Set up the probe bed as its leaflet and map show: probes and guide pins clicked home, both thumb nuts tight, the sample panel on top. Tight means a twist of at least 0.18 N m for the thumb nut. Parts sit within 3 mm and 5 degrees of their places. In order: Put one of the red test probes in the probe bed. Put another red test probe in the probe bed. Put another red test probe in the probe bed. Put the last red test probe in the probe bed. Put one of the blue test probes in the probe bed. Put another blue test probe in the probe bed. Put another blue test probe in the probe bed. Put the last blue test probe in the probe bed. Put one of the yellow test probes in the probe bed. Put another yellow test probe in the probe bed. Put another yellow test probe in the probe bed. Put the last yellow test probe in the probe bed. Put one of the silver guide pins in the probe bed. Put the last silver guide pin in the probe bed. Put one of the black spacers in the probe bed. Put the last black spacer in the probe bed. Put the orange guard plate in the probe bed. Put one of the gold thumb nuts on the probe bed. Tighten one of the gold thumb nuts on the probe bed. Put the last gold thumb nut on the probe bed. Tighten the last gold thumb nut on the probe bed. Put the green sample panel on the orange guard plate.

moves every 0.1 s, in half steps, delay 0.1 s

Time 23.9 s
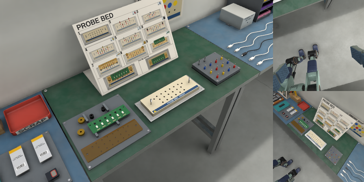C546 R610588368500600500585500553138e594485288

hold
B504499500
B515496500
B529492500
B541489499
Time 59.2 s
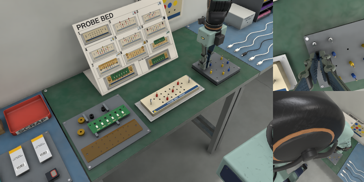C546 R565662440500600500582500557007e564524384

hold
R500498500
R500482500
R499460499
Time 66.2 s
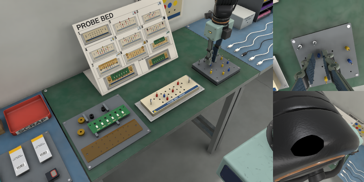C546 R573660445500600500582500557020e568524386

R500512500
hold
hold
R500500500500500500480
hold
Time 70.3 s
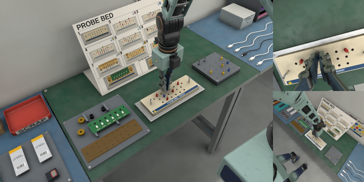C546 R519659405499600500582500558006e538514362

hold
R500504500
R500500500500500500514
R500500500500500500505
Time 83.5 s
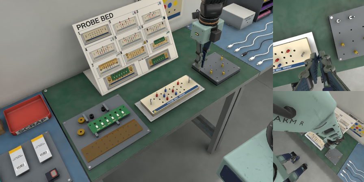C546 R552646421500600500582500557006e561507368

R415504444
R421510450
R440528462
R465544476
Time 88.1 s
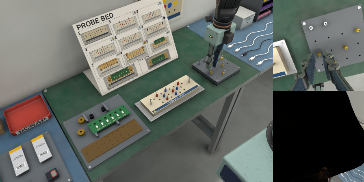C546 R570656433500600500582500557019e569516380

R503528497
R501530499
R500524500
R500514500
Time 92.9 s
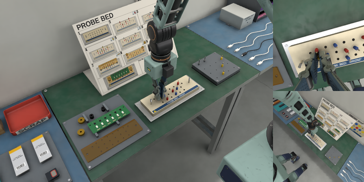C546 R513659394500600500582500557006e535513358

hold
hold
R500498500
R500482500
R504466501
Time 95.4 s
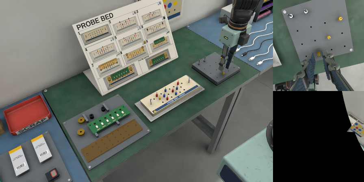C546 R583656430500600500582500557020e577514380

R500514500
R500526500
R499528501
R499522501
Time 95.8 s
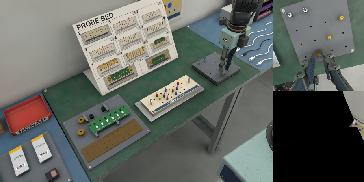C546 R583659430500600500582500557020e577516381

R500514500
hold
hold
R500498500500500500480
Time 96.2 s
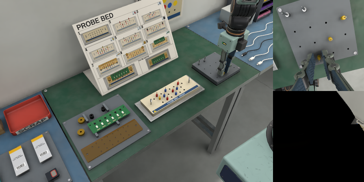C546 R583662430500600500582500557020e577518383

hold
hold
hold
hold
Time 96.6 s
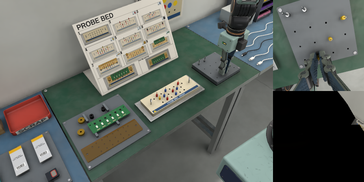C546 R583662430500600500582500557007e577518383

hold
R500498500
R500482500
R499460499
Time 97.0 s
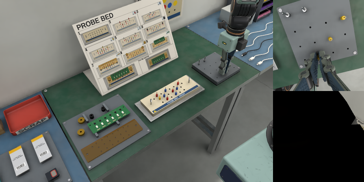C546 R583661430500600500582500557006e577518382

R490436493
R474424484
R445444469
R420476454
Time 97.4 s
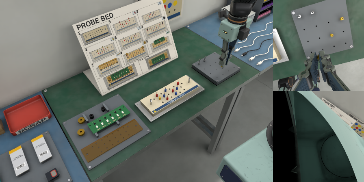C546 R579647428500600501582500557006e576509375

R406494449
R406500446
R406500446
R406500446
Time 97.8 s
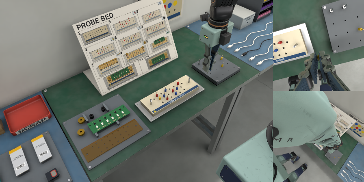C546 R559646416500600500582499557006e565504367

R404500448e446494467
R406500446e447496466
R406502446e449498467
R411510449
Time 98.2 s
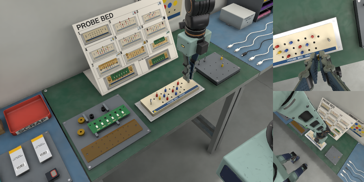C546 R538646404500600500582500557006e554502359

R432530462
R455546475
R478538488
R494518497
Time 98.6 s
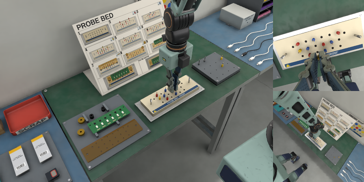C546 R525653397501600500582500557006e543506357

R500506500
hold
hold
hold
R500504500
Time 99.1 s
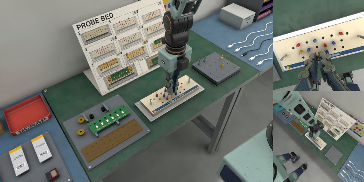C546 R525654397500600500582500557006e543507358

R500508500
R500514500
R500516500
R500518500
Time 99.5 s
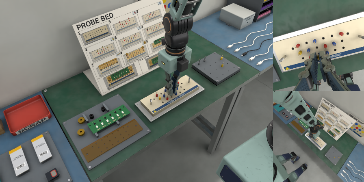C546 R525656397500600500582500557006e542508359

R500520500
R500520500
R500518500
hold
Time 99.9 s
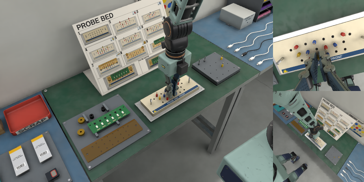C546 R525659397500600500582500557006e541511361

hold
R500506500
R500500500500498500515
R500500500500498500505
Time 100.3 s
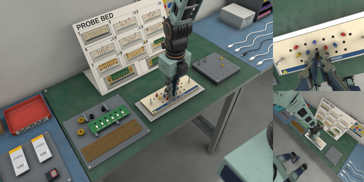C546 R525659397500600500582500557006e541511361

hold
hold
R500496500
R500482500
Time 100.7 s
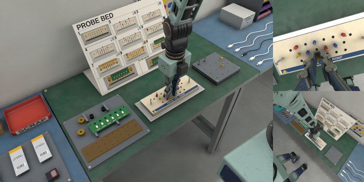C546 R525659397500600500582500558011e541511361

R504466501
R522458515
R543460533
R563476549
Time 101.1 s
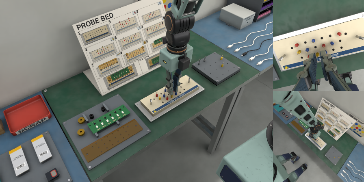C546 R527653398500600500582500558011e545506358

R578492557500500500508
R581500560
R584500563
R584502563
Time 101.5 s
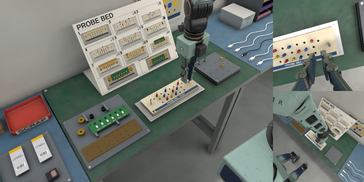C546 R542650410499600500582500558019e555506364

R584502563
R584500563
R582500561
R584500563
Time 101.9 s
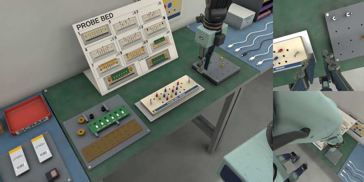C546 R561650424499600500582501558019e565509372

R582500561
R576504559e531530531
R567512551e527534530
R547526535e523534529
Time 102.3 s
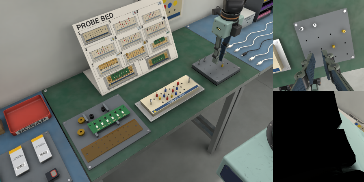C546 R578650438499600500582501558019e575515380

R525532517e512528522
R509522508501502499500e503516514
hold
hold
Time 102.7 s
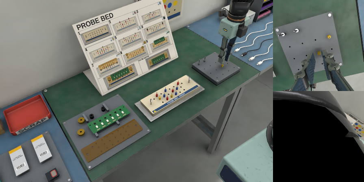C546 R585656443500600500582501557019e578521384

hold
hold
R500514500
R500528503
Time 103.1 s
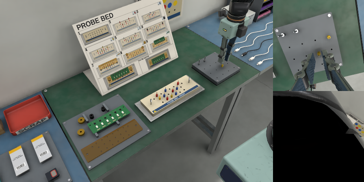C546 R585656443500600500582500557019e578520384

R500530503
R500524500
hold
R500504500
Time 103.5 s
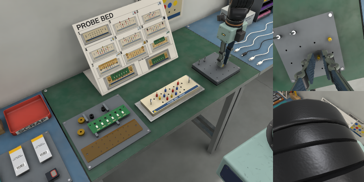C546 R585661443500600500582500557019e578524387

hold
R500500500500498500480
hold
R500500500500500500500
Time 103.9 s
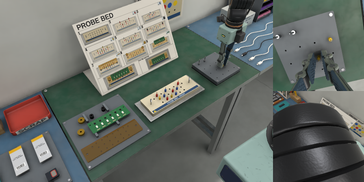C546 R585662443500600500582500558012e578524387

hold
hold
hold
R500496500
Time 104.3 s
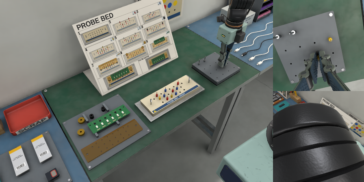C546 R585662443500600500582500557006e578524387

R500480500
R499460499
R491440495
R480430490
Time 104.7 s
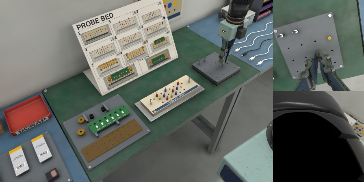C546 R585656443500600500582500557006e578521385

R453446474
R429470459
R417490454
R414498452
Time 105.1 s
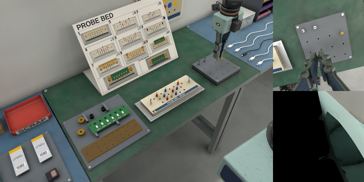C546 R573646436500600501582500557006e573512377

R414500452
R414500452
R413500453
R413500450
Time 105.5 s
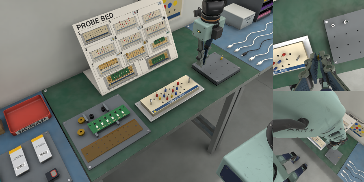C546 R554646425500600500582500557006e563508371

R414500452
R416500453
R416504453
R422512455
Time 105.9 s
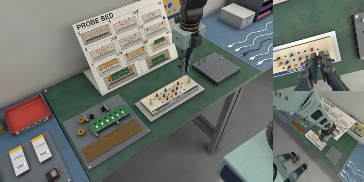C546 R535646414500600500582500557006e553506364

R442530466
R464544480
R483536492
R494518497
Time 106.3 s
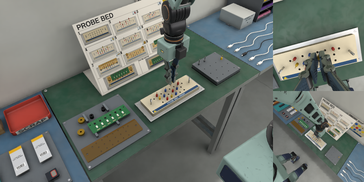C546 R524653408501600500582500557006e545510363

hold
hold
hold
R500504500
R499508501
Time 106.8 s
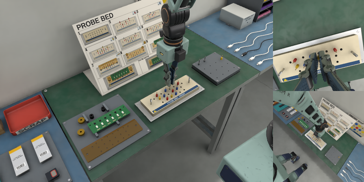C546 R524654408500600500582500557006e544511364

R499514501
R500516500
R500520500
R500520500
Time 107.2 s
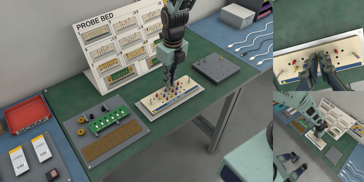C546 R524657408500600500582500557006e543513365

R500518500
R500518500
hold
hold
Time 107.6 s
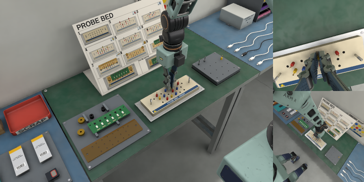C546 R524659408500600500582500557006e542514367

R500504500
R500500500500500500514
R500498500500500500505
R500496500
